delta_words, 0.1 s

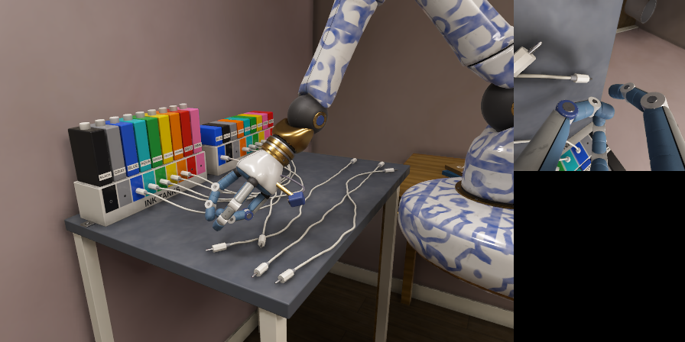R -76 294 617, -66 69 -30, -63 -72 -29, 22, tips 0 12 129, 20 11 147, -20 11 147. Base. Camera 352, -1 31 95, 100 4 0

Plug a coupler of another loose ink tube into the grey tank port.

R right 4 down 19 away 2 tipaway 3 tipright 6 close 1t500501498i500500500m500500500 B500500500
